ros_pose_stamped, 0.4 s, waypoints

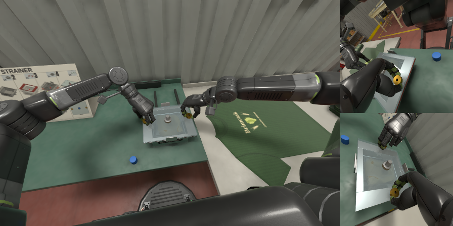R 410 -165 107, 0 0 -100, 63 78 0, 21, tips 15 29 124, 24 65 126, 7 64 125, -10 43 56, -22 41 51. L 410 53 109, 0 0 -100, 64 77 0, 21, tips 15 -29 124, 24 -64 126, 6 -66 125, -10 -43 56, -22 -42 51. Base. Head -9 49. Camera 78 -13 553, 63 -10 -77, -16 -99 0
right_pose: {position: {x: 0.4096, y: -0.1654, z: 0.1073}, orientation: {x: -0.334, y: -0.942, z: 0.000, w: 0.001}}
right_gripper: {position: 0.0209}
right_thumb: {thumb_x: 0.0154, thumb_y: 0.0290, thumb_z: 0.1239}
right_index: {index_x: 0.0238, index_y: 0.0654, index_z: 0.1256}
right_middle: {middle_x: 0.0066, middle_y: 0.0644, middle_z: 0.1245}
right_ring: {ring_x: -0.0099, ring_y: 0.0433, ring_z: 0.0556}
right_little: {little_x: -0.0217, little_y: 0.0414, little_z: 0.0509}
left_pose: {position: {x: 0.4096, y: 0.0534, z: 0.1087}, orientation: {x: 0.338, y: 0.941, z: -0.001, w: 0.001}}
left_gripper: {position: 0.0213}
left_thumb: {thumb_x: 0.0148, thumb_y: -0.0288, thumb_z: 0.1244}
left_index: {index_x: 0.0241, index_y: -0.0643, index_z: 0.1256}
left_middle: {middle_x: 0.0063, middle_y: -0.0659, middle_z: 0.1253}
left_ring: {ring_x: -0.0101, ring_y: -0.0426, ring_z: 0.0557}
left_little: {little_x: -0.0218, little_y: -0.0415, little_z: 0.0509}
base: {forward: 0.0000, left: 0.0000, turn_left: 0.000}
head: {pan: -0.157, tilt: 0.864}

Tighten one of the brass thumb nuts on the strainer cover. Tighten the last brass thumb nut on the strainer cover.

right_pose: {position: {x: 0.4082, y: -0.1648, z: 0.1068}, orientation: {x: -0.628, y: -0.778, z: 0.004, w: 0.000}}
right_gripper: {position: 0.0056}
right_thumb: {thumb_x: 0.0187, thumb_y: 0.0453, thumb_z: 0.1189}
right_index: {index_x: 0.0220, index_y: 0.0542, index_z: 0.1223}
right_middle: {middle_x: 0.0058, middle_y: 0.0580, middle_z: 0.1219}
right_ring: {ring_x: -0.0103, ring_y: 0.0429, ring_z: 0.0555}
right_little: {little_x: -0.0207, little_y: 0.0398, little_z: 0.0526}
left_pose: {position: {x: 0.4096, y: 0.0532, z: 0.1091}, orientation: {x: 0.631, y: 0.776, z: 0.000, w: -0.001}}
left_gripper: {position: 0.0051}
left_thumb: {thumb_x: 0.0144, thumb_y: -0.0403, thumb_z: 0.1215}
left_index: {index_x: 0.0224, index_y: -0.0559, index_z: 0.1230}
left_middle: {middle_x: 0.0061, middle_y: -0.0580, middle_z: 0.1223}
left_ring: {ring_x: -0.0102, ring_y: -0.0428, ring_z: 0.0553}
left_little: {little_x: -0.0213, little_y: -0.0414, little_z: 0.0512}
base: {forward: 0.0001, left: 0.0002, turn_left: 0.000}
head: {pan: -0.170, tilt: 0.859}
